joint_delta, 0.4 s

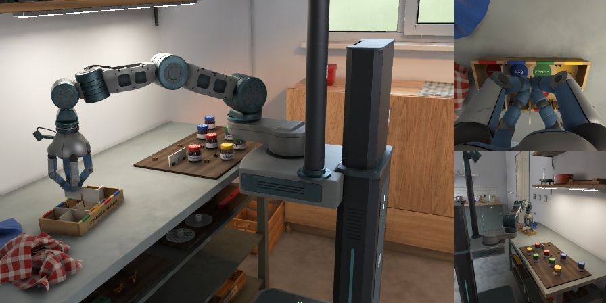R joints 7 -62 61 42 10 73 169, 560 415 91, 7 2 -100, -56 -83 -5, 4, tips 0 -11 157, 12 0 157, 0 12 156, -12 0 156. Torso joints 575. Base. Camera -393 1319 592, 43 -84 -32, -90 -44 -3

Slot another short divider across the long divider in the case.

R505503525481465504522496t500514492i479500487m500480488r518500489 T499 B500500500
